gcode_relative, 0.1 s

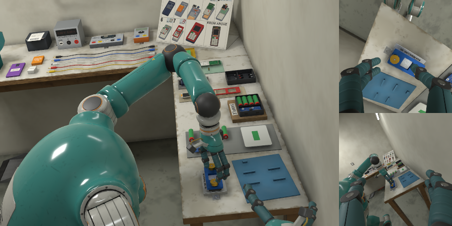R 443 -342 282, 31 95 -7, 85 -31 -42, 126, tips 0 -75 146, 12 74 147, -12 74 147. L 407 45 84, 1 -3 -100, -26 97 -3, 65, tips 0 42 146, 12 -40 147, -12 -41 146. Base. Camera 100 -1040 995, 15 84 -52, 97 -24 -11

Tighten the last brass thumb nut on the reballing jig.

T2 G91 G1 X4.4 Y3.4 Z10.7 A-2.2 B-2.4 C3.2 S111.7
T2 M100 (thumb) 0.0 8.8 -0.5
T2 M100 (index) 0.0 -8.1 -0.2
T2 M100 (middle) 0.0 -7.4 0.0
